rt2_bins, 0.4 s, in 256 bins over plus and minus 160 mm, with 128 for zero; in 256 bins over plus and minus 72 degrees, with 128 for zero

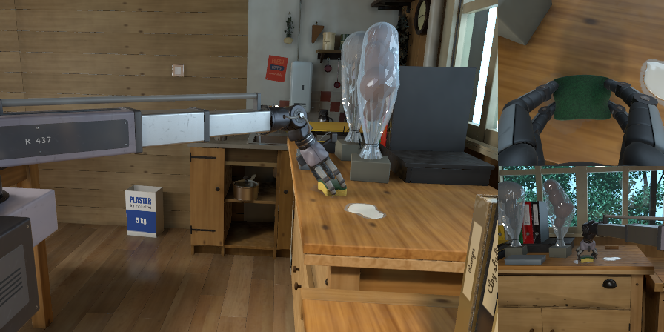R 614 -760 28, 14 -55 -82, -97 -24 0, 69, tips 18 -42 146, 18 43 147, -18 44 147, -18 -41 146. Camera -643 -578 376, 97 6 -23, 7 -100 2

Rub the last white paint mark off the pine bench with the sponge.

0 159 146 128 128 128 128 120 128 128 128 128 128 127 128 128 128 128 128 128
